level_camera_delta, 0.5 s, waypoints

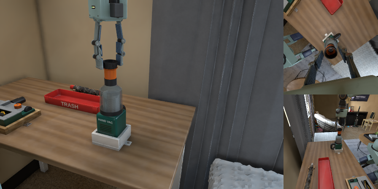R -95 155 637, 0 100 0, 73 0 68, 62. Base. Camera 448, 1 39 92, 100 -3 0

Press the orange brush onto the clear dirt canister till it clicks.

R469426532500500500500 B500500500
